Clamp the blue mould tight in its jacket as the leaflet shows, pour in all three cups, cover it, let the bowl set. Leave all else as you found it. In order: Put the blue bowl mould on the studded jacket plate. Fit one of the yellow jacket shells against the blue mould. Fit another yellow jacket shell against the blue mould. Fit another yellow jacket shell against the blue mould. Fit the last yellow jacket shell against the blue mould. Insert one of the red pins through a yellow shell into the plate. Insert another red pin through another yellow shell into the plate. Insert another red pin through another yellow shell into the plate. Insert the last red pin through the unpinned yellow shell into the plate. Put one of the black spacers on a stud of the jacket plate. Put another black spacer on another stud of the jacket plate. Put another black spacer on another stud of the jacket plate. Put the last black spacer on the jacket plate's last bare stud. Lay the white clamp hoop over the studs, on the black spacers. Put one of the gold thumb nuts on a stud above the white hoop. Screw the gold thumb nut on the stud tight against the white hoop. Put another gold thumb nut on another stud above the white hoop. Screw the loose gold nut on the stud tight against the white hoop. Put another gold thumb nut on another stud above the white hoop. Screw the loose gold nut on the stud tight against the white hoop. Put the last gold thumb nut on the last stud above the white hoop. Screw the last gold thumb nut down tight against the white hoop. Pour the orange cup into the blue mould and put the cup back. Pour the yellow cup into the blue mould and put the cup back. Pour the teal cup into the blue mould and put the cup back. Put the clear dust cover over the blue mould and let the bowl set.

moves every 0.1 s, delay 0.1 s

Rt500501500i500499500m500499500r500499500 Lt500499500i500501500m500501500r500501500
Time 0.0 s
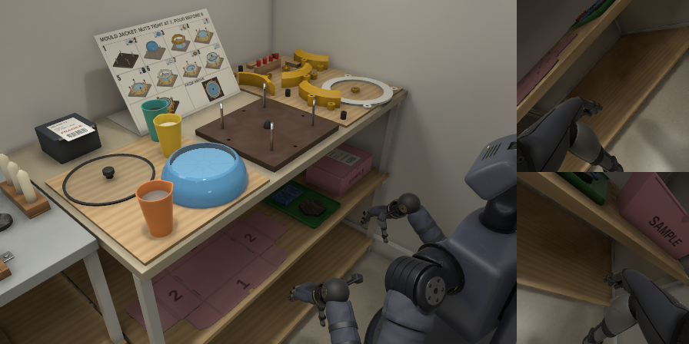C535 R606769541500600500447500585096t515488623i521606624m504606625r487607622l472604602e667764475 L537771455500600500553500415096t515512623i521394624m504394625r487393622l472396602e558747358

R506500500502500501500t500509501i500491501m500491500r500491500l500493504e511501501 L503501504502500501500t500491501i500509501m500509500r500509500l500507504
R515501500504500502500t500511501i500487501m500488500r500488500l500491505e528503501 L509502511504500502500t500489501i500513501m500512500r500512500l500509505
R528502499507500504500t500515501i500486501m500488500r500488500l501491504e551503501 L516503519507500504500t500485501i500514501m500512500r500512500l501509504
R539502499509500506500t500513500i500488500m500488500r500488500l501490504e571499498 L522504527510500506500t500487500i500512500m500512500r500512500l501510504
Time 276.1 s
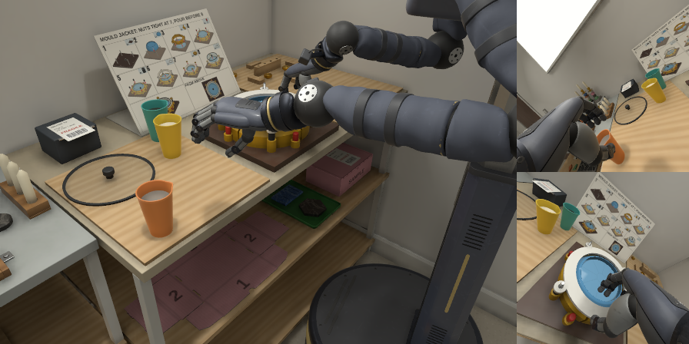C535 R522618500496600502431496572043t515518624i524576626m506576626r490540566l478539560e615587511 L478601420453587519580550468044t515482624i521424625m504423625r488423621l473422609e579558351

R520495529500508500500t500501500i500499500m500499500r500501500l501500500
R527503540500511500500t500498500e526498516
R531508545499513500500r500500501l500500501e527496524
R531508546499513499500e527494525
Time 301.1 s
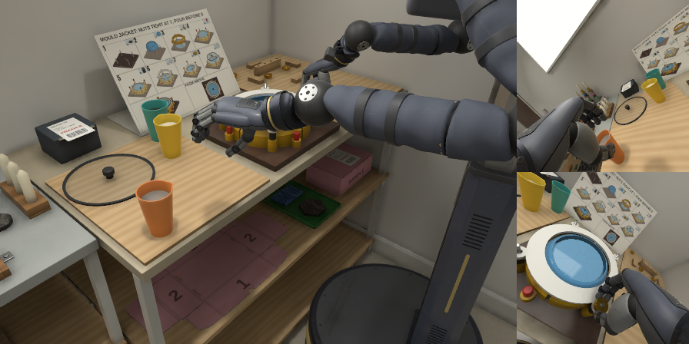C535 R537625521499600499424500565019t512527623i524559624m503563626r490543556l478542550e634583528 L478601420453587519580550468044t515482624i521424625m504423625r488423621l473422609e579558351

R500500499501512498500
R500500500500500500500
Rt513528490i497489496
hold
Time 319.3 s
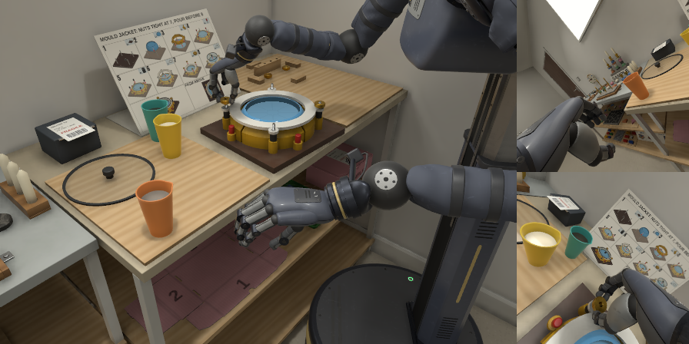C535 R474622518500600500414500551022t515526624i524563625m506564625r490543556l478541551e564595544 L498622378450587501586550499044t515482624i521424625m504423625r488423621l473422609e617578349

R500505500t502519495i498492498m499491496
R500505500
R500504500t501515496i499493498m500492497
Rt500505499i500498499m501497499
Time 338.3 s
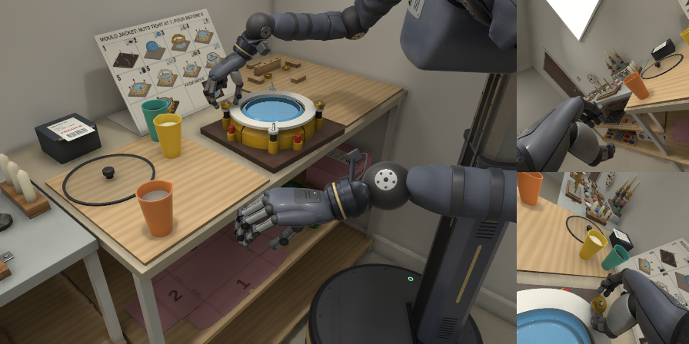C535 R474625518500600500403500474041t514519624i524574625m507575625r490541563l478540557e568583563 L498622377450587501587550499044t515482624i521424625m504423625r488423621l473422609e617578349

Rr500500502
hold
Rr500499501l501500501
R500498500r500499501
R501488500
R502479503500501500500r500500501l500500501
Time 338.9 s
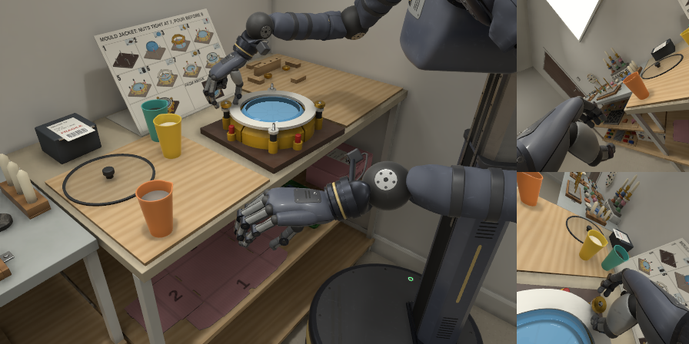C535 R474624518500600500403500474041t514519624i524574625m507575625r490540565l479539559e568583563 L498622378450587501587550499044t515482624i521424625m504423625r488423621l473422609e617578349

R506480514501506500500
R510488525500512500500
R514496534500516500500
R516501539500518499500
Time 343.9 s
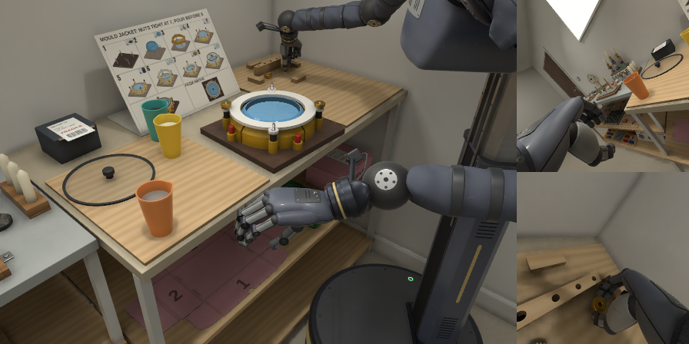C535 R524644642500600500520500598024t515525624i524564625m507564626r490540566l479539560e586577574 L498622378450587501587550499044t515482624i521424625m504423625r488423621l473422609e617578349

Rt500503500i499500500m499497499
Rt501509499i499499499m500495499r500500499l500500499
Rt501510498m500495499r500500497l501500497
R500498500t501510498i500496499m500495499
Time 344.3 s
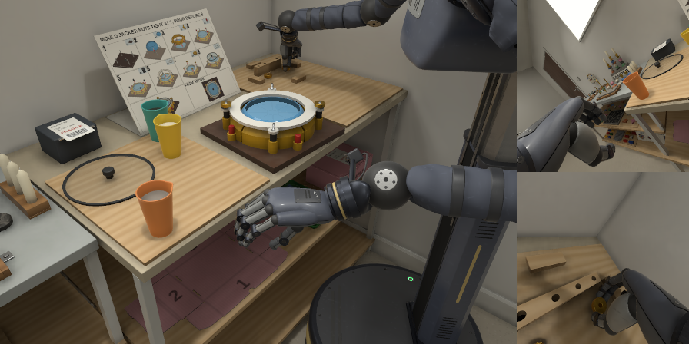C535 R525644642500600500520500598024t515525624i523563625m506563625r490540566l479539560e586577574 L498622378450587501587550499044t515482624i521424625m504423625r488423621l473422609e617578349

R500490500t500509498m500494498r500500497
R500479499r500500497l500500498
R500470496500499500500t500509498l500500498
R498467488500497500500t500510498r500500497l500500498e516489510
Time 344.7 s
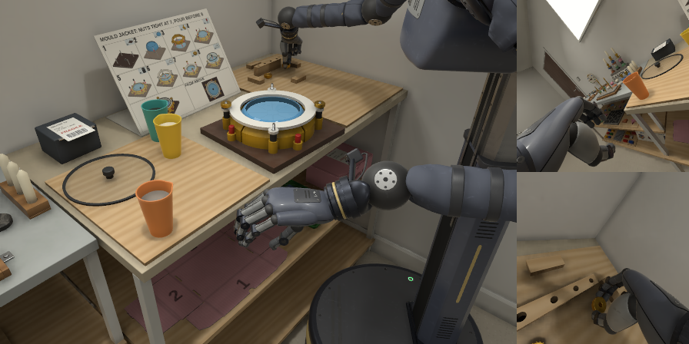C535 R524640642500600500520500598022t516526624i524562625m507563626r490540562l479539556e588576575 L498622378450587501587550499044t515482624i521424625m504423625r488423621l473422609e617578349

R495473473500492500500t500512497i499495498m499493497r500500497l501501498
R493483458500487500500m499492497l500501498
R492489451500485500500r500501497l500501498
R491490449500485500500l500500498
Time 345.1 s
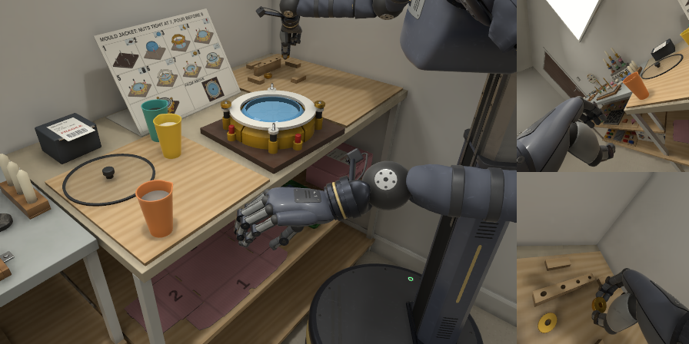C535 R523629631500600500508500600022t515526624i524562625m506563625r490540559l479540554e597573578 L498622378450587501587550499044t515482624i521424625m504423625r488423621l473422609e617578349

R491491448499484500500e514498500
R490491448499484500500t500513497i499496499r499501499l500501499e511497500
R490491448499484500500e507499499
R491492448499484500500e504501499
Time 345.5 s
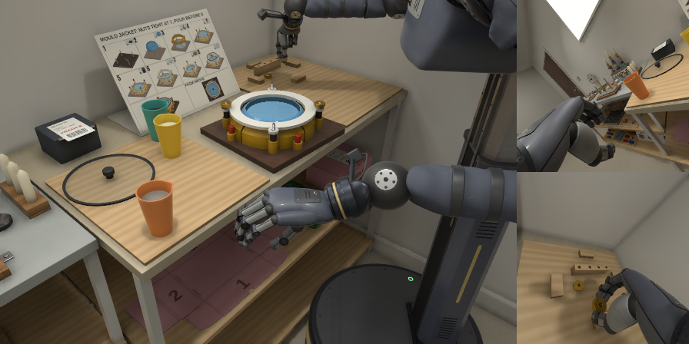C535 R519624609500600500485499599022t515526624i524562625m506563625r490541557l479541552e604572577 L498622378450587501587550499044t515482624i521424625m504423625r488423621l473422609e617578349

R491492448500485500500r500501499e501502499
R491491449500485500500
R491490449499484500500
R490491449499484500500
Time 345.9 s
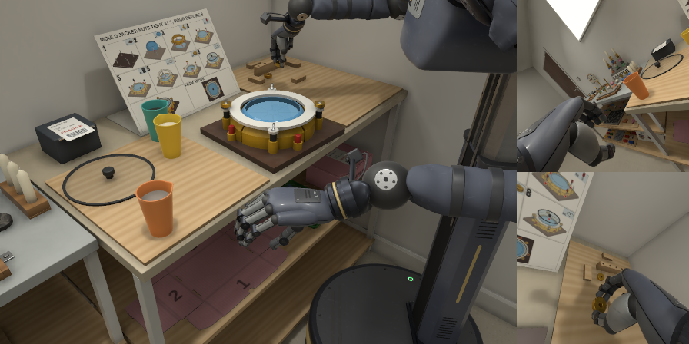C535 R515621586500600501462499593022t515526624i524562625m506563625r490542556l478542551e604573577 L498622378450587501586550499044t515482624i521424625m504423625r488423621l473422609e617578349

R491491449500485500500
R491491449500485500500
R491492452499485499500
R492496458499487500500e486508494
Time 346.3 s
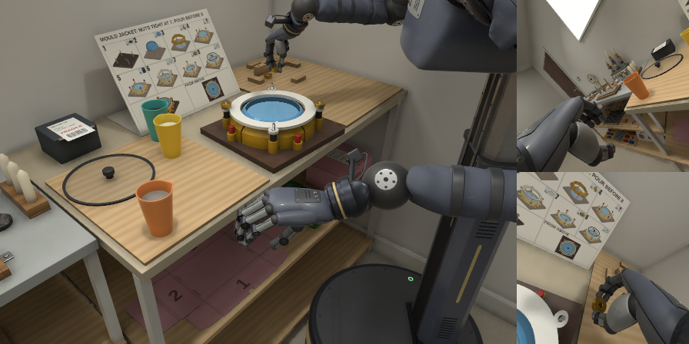C535 R511617563500600501442499581022t515526624i524562625m506563625r490542556l478542551e600577574 L498622378450587501587550499044t515482624i521424625m504423625r488423621l473422609e617578349

R495504473499491500500
R498511487
R500509496500499500500
R500504499
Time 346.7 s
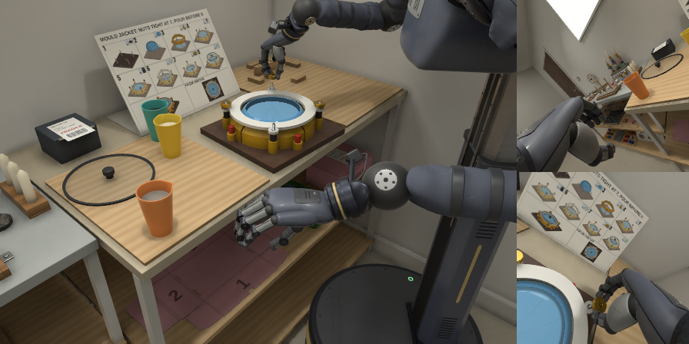C535 R508618551500600500431500573022t515526624i524562625m506563625r490542556l478542551e596580571 L498622377450587501587550499044t515482624i521424625m504423625r488423621l473422609e617578349

hold
hold
hold
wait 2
R500501501
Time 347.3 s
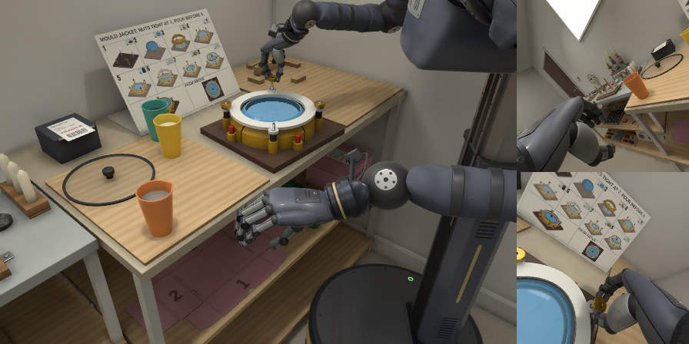C535 R508619550500600500431500572022t515526624i524562625m506563625r490542556l478542551e596581571 L498622378450587501587550499044t515482624i521424625m504423625r488423621l473422609e617578349

R499503502
R499505501
R499505500t499512497m500492496r500501500
R499505500
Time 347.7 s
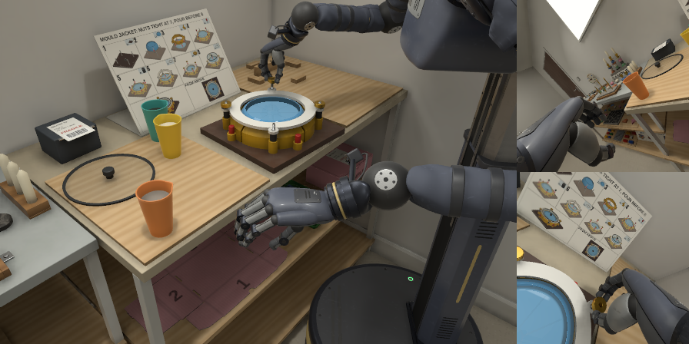C535 R508620551500600500431500572022t515526624i524562625m506563625r490542556l478542551e596581571 L498622378450587501587550499044t515482624i521424625m504423625r488423621l473422609e617578349

R499504500
hold
R500501500
hold
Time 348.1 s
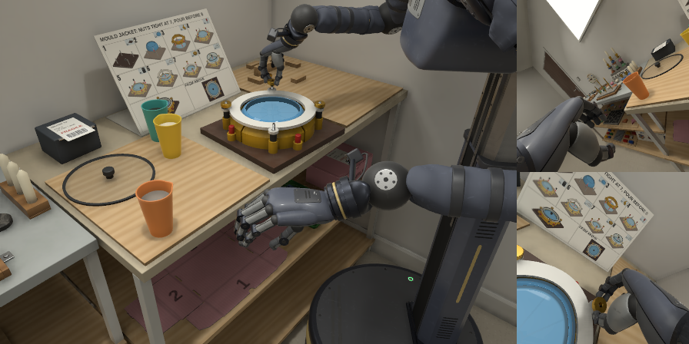C535 R507622551500600500431500572022t515526624i524562625m506563625r490543556l478542551e596582570 L498622378450587501587550499044t515482624i521424625m504423625r488423621l473422609e617578349

hold
R500502499t500515496m499490496
R500504499t501524492i499491497m499486494
R500505500t502526492i499490497m499485494
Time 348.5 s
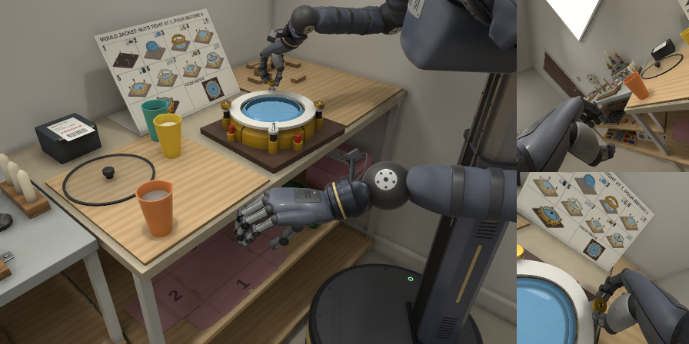C535 R507623551500600500431500572021t515526624i524562625m506563625r490543556l478542551e596582570 L498622378450587501587550499044t515482624i521424625m504423625r488423621l473422609e617578349

R500504500t501520494i499492498m500489495
R500502500t500506499i499498500m500496499
Rt500499500i499502500m500501500
Rt500497500i500503500m500502500
Rt500496500i500504500m500503500
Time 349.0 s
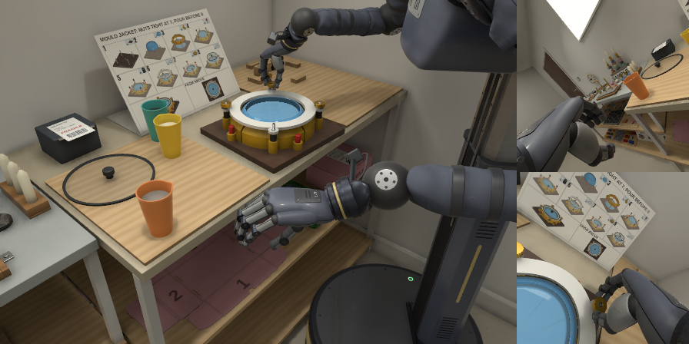C535 R507624551500600500431500572023t515526624i524562625m506564625r490543556l478542551e597582570 L498622378450586501586550499044t515482624i521424625m504423625r488423621l473422609e617578349

Rt500496500i500504500m500504500
Rt500489500i500513500m500513500r500498503l500499501
Rt500486500i500518500m500518500r500499503l501498505
Rt500489500r500498506l500499504
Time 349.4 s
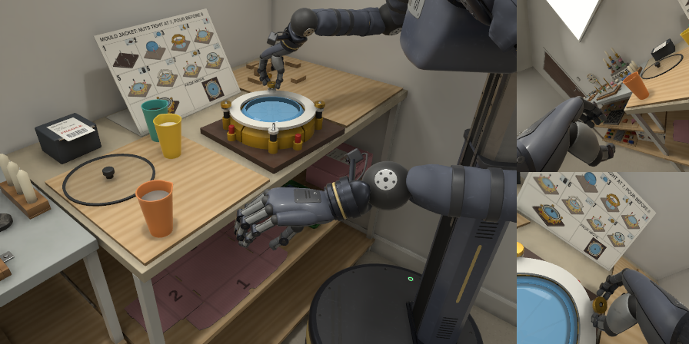C535 R507624551500600500431500572035t515520624i524569625m506570625r490543557l478541551e597582570 L498622378450587501587550499044t515482624i521424625m504423625r488423621l473422609e617578349

R500500500t500495500l500499503
Rl500500502
Ri500501500r500500502
Rr500500502l500500502
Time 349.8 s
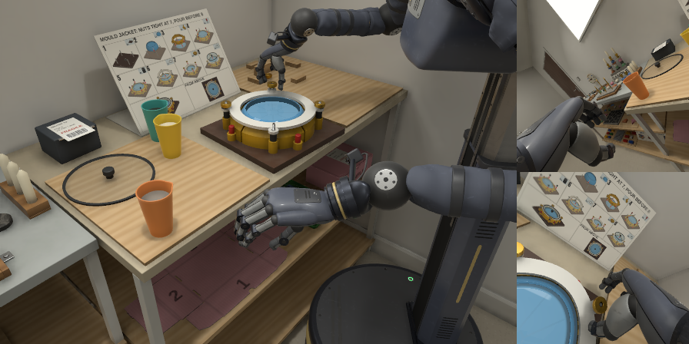C535 R507624551500600500431500572060t515509624i524584625m506584625r490541563l478540557e597582570 L498622378450587501587550499044t515482624i521424625m504423625r488423621l473422609e617578349

Rr500500502
Rr500500502l500500502
Rl501500501
Rl501500501
hold
Rl500499501
hold
R500500501
R498500503
R496501505
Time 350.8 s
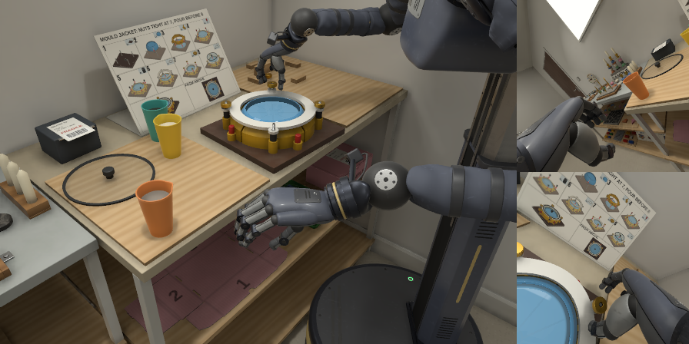C535 R507624551500600500431500572060t515509624i524584625m506584625r490541566l478539560e597582570 L498622378450587501587550499044t515482624i521424625m504423625r488423621l473422609e617578349

R495501505
R495501505
R496500504
R495500503
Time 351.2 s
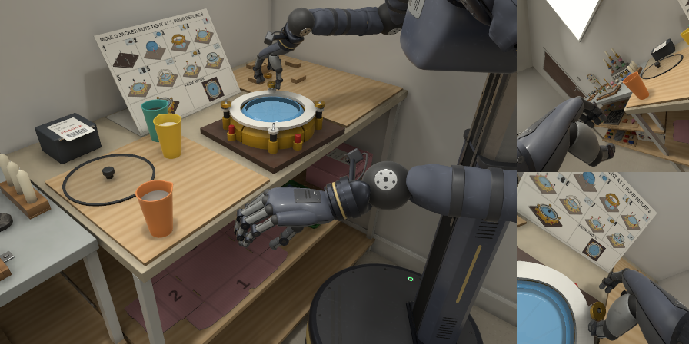C535 R505625553500600500431500572060t515509624i524584625m506584625r490541566l478539560e596582570 L498622378450587501587550499044t515482624i521424625m504423625r488423621l473422609e617578349

R488500500500496500500
R481500497500492500500
R479500502500490500500t501503500
R481500510500490501500t501506500
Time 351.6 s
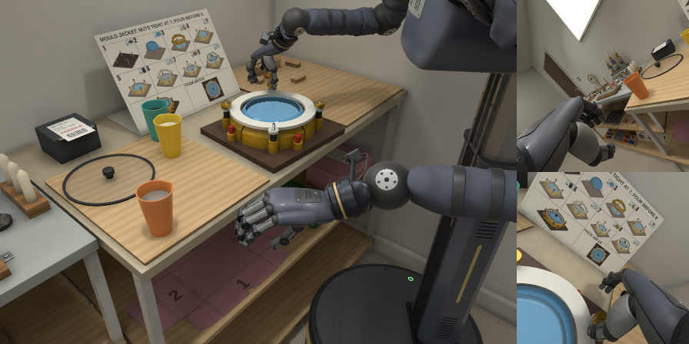C535 R500625553501600500426500567065t515504624i524584625m506584625r490541566l478539560e593582570 L498622377450586501586550499044t515482624i521424625m504423625r488423621l473422609e617578349

R489500517500490501500t500508500
R499499519500490500500t497508500
R511500514500490500500t494506500
R518501506500490500500t493502500
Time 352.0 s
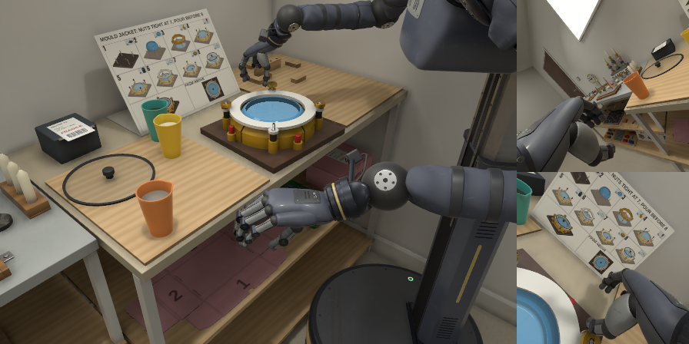C535 R495624558500600500418500557058t520512624i524584625m506584625r490541566l478539560e592578573 L497622377450587501587550499044t515482624i521424625m504423625r488423621l473422609e617578349

R520501495500490500500t494497500
R517501485500489500500t496493500e513486509
R509501478500489500500t499490500e504494504
R500501475500490500500t503489500e496502499
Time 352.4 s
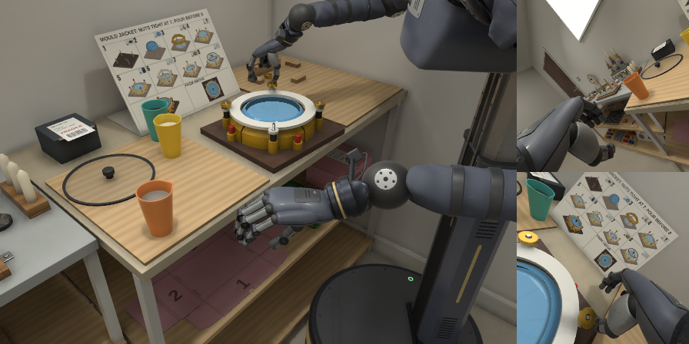C535 R503625557500600501409500542053t509516624i524584625m506584625r490541566l478539560e599571578 L498622378450586501586550499044t515482624i521424625m504423625r488423621l473422609e617578349

R489500478499490500500t507492501e489507496
R481499485499490500500t509498501
R478499497500490500500t509503501
R480500507500490500500t506507501
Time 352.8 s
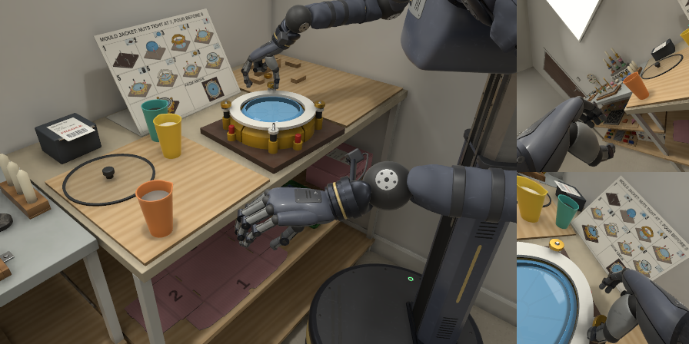C535 R498625549500600500404500527069t515500624i524584625m506584625r490541566l478539560e596573578 L498622377450586501586550499044t515482624i521424625m504423625r488423621l473422609e617578349

R489500514500490500500t501510501
R499500517500490501500t497510500
R510500515500490501500t492507500
R519501508500490500500t490501500
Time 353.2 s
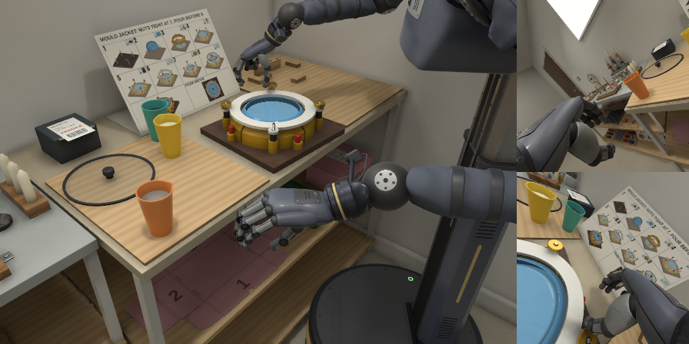C535 R494624554500600500401500513055t523514624i524584625m506584625r490541566l478539560e593569580 L498622377450587501587550499044t515482624i521424625m504423625r488423621l473422609e617578349

R522502498500490499500t490495500
R521502487500489499500t493489500
R514502479500489500500t499486500
R504501474499490500500t504486500
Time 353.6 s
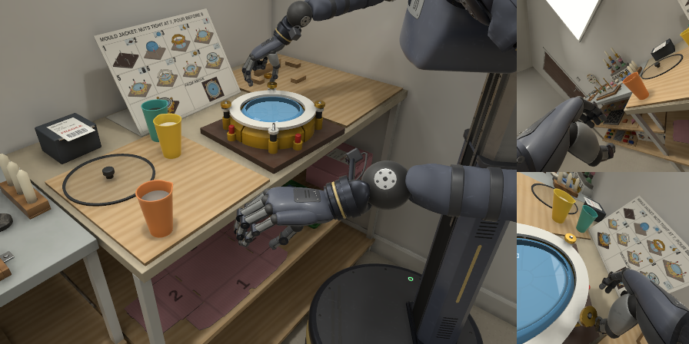C535 R502624553500600501400500498054t506515623i524584625m506584625r490541566l478539560e598561584 L498622378450587501587550499044t515482624i521424625m504423625r488423621l473422609e617578349

R492500477499490500500t509492501
R484499483499491500500t510499501
R486499491500494500500t508504501
R493500497500498500500t504508500
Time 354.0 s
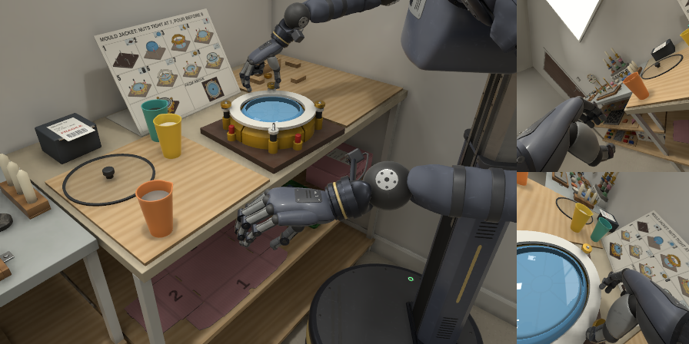C535 R499625545500600500401500485070t516500624i524584625m506584625r490541566l478539560e595564583 L498622377450586501586550499044t515482624i521424625m504423625r488423621l473422609e617578349

Rt501509500
Rt499508500
Rt497504500
Rt497501500
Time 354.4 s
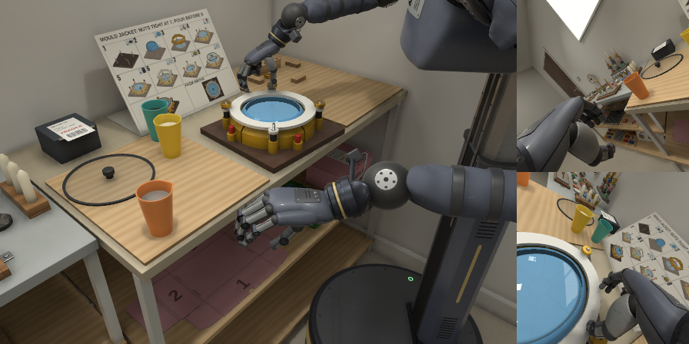C535 R497625544500600500401500484060t518509624i524584625m506584625r490541566l478539560e593565583 L498622378450586501586550499044t515482624i521424625m504423625r488423621l473422609e617578349

R496500502500498500500
R489500506500494500500t498499500
R489500510500490500500t497500500
R495500516500489500500t494500500
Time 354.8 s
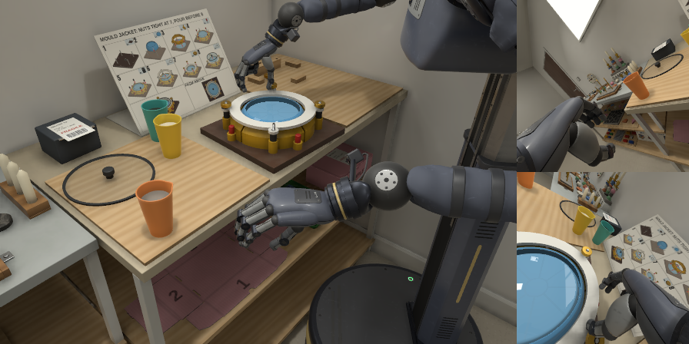C535 R495625545500600499402500478060t520510624i524584625m506584625r490541566l478539560e592565583 L498622377450586501586550499044t515482624i521424625m504423625r488423621l473422609e617578349

R505501517501490500500t493498500
R516501513501490500500t493495500
R522501505500490500500t495492500
R524501494499490500500t499491500
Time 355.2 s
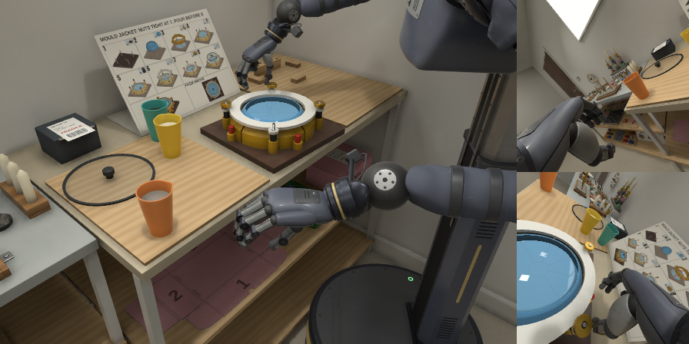C535 R498624551500600501407500464055t511515624i524584625m506584625r490541566l478539560e592559586 L497622378450587501587550499044t515482624i521424625m504423625r488423621l473422609e617578349

R518500484500490500500t503492500
R509500478500489499500t506496501
R497500478500490499500t505499501
R488500482500490500500t504502501
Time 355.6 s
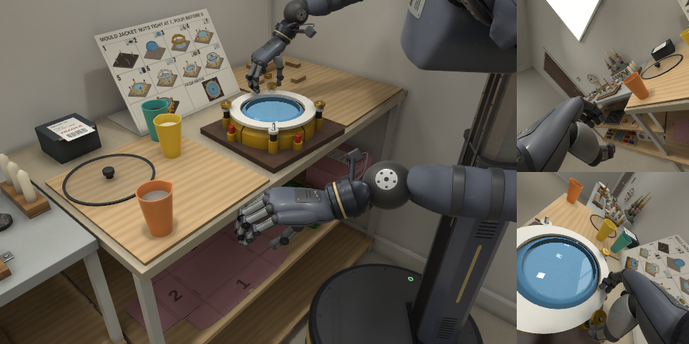C535 R504625545500600500414500450067t512503624i524584625m506584625r490541566l478539560e595555587 L498622378450586501586550499044t515482624i521424625m504423625r488423621l473422609e617578349

R483500490500490500500t503506501
R482500500500490500500t500510500
R485499509500490501500t496511500
R493499518500490501500t491509499
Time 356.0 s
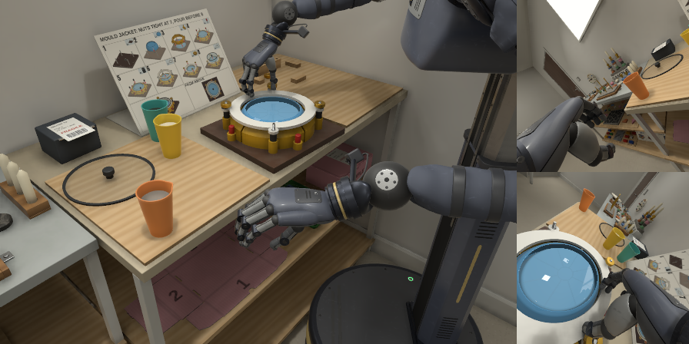C535 R498625541501600500422500438062t524507625i524584625m506584625r490541566l478539560e588561584 L498622377450586501586550499044t515482624i521424625m504423625r488423621l473422609e617578349

R504500520500490500500t490503499
R515501517500490500500t492497500
R522501509500489500500t494492500
R524501499500489499500t499488501
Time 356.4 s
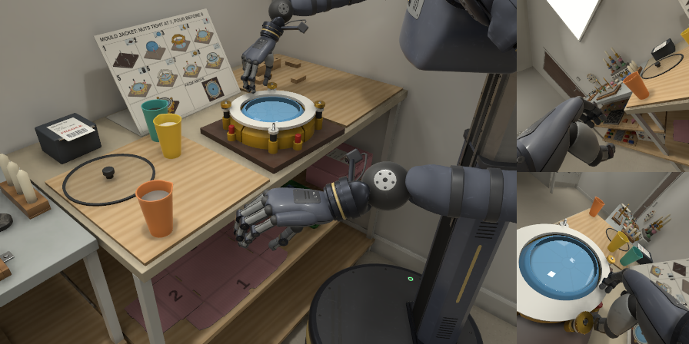C535 R499624547499600500432499427049t510520623i524584625m506584625r490541566l478539560e588559585 L497622377450587501587550499044t515482624i521424625m504423625r488423621l473422609e617578349

R521502488500490499500t504487501
R514502479500491499500t510491501
R503501477500491499500t513499502
R492500479500490500500t511505501
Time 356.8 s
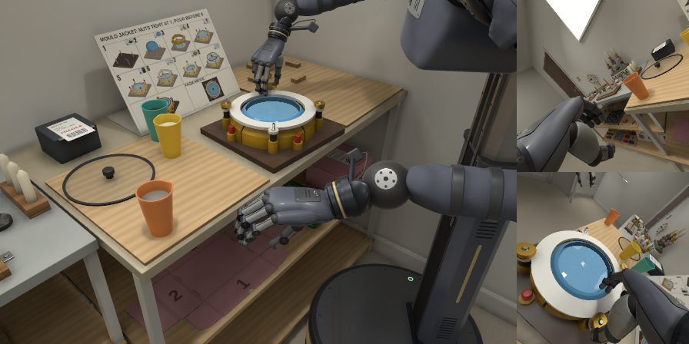C535 R507625542500600500444500417069t511500624i524584625m506584625r490541566l478539560e591557586 L498622378450586501586550499044t515482624i521424625m504423625r488423621l473422609e617578349

R484500488500490500500t505508501
R482500499500490500500t500511500
R486500510500490500500t495510500
R493500519500490501500
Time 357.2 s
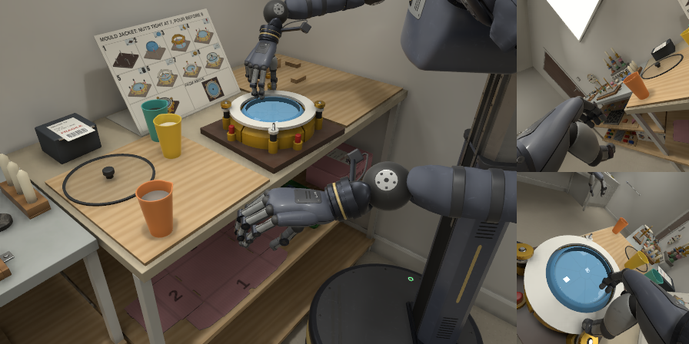C535 R501624538500600500457500410059t525511624i524584625m506584625r490541566l478539560e584563583 L498622377450586501586550499044t515482624i521424625m504423625r488423621l473422609e617578349

R504500521500490500500t491499500
R514501520500490500500t490492500
R520501514500490500500t493485501
R525502504501490499500t500482501
